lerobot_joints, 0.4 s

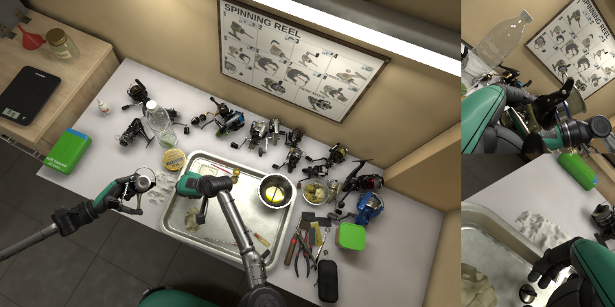R joints 84 -3 -83 41 103 -60 -58, 579 131 29, 1 -1 -100, -3 100 -1, 26, tips 15 26 125, 24 67 126, 6 68 126, -10 40 66, -21 39 59. L joints 58 90 -77 116 48 27 113, 497 226 193, 20 -98 -5, -98 -20 -1, 75, tips 15 -1 125, 23 -94 125, 6 -88 125, -10 -43 55, -22 -42 51. Torso joints 199. Base. Camera 399 -78 1039, 34 12 -93, 35 -94 0
{"right_j1.pos": 83.9, "right_j2.pos": -3.1, "right_j3.pos": -82.6, "right_j4.pos": 40.9, "right_j5.pos": 103.1, "right_j6.pos": -59.7, "right_j7.pos": -58.2, "right_grip.pos": 27, "right_thumb_x.pos": 15.0, "right_thumb_y.pos": 26.1, "right_thumb_z.pos": 124.6, "right_index_x.pos": 23.8, "right_index_y.pos": 67.2, "right_index_z.pos": 125.7, "right_middle_x.pos": 6.1, "right_middle_y.pos": 67.8, "right_middle_z.pos": 125.5, "right_ring_x.pos": -9.9, "right_ring_y.pos": 40.1, "right_ring_z.pos": 66.1, "right_little_x.pos": -20.9, "right_little_y.pos": 39.2, "right_little_z.pos": 59.2, "left_j1.pos": 58.1, "left_j2.pos": 90.2, "left_j3.pos": -77.2, "left_j4.pos": 116.1, "left_j5.pos": 48.4, "left_j6.pos": 26.8, "left_j7.pos": 112.5, "left_grip.pos": 78, "left_thumb_x.pos": 14.8, "left_thumb_y.pos": -0.9, "left_thumb_z.pos": 124.8, "left_index_x.pos": 23.4, "left_index_y.pos": -94.0, "left_index_z.pos": 125.2, "left_middle_x.pos": 5.5, "left_middle_y.pos": -88.2, "left_middle_z.pos": 125.3, "left_ring_x.pos": -9.6, "left_ring_y.pos": -42.6, "left_ring_z.pos": 54.5, "left_little_x.pos": -21.8, "left_little_y.pos": -41.9, "left_little_z.pos": 50.5, "t1.pos": 199.0, "forward.pos": 0.0, "left.pos": 0.0, "turn_left.pos": 0.0}

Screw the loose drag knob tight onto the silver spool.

{"right_j1.pos": 83.5, "right_j2.pos": -4.9, "right_j3.pos": -82.3, "right_j4.pos": 37.9, "right_j5.pos": 103.2, "right_j6.pos": -59.7, "right_j7.pos": -59.6, "right_grip.pos": 29, "right_thumb_x.pos": 15.1, "right_thumb_y.pos": 26.1, "right_thumb_z.pos": 124.6, "right_index_x.pos": 23.8, "right_index_y.pos": 68.1, "right_index_z.pos": 125.7, "right_middle_x.pos": 6.1, "right_middle_y.pos": 68.5, "right_middle_z.pos": 126.2, "right_ring_x.pos": -10.3, "right_ring_y.pos": 40.3, "right_ring_z.pos": 66.0, "right_little_x.pos": -20.7, "right_little_y.pos": 39.2, "right_little_z.pos": 59.0, "left_j1.pos": 58.1, "left_j2.pos": 90.2, "left_j3.pos": -77.1, "left_j4.pos": 116.2, "left_j5.pos": 48.4, "left_j6.pos": 26.8, "left_j7.pos": 112.4, "left_grip.pos": 62, "left_thumb_x.pos": 17.7, "left_thumb_y.pos": -40.2, "left_thumb_z.pos": 121.6, "left_index_x.pos": 21.3, "left_index_y.pos": -64.3, "left_index_z.pos": 124.2, "left_middle_x.pos": 5.2, "left_middle_y.pos": -80.2, "left_middle_z.pos": 124.9, "left_ring_x.pos": -10.0, "left_ring_y.pos": -42.8, "left_ring_z.pos": 55.6, "left_little_x.pos": -21.5, "left_little_y.pos": -41.9, "left_little_z.pos": 50.6, "t1.pos": 199.1, "forward.pos": 0.0, "left.pos": 0.0, "turn_left.pos": 0.0}
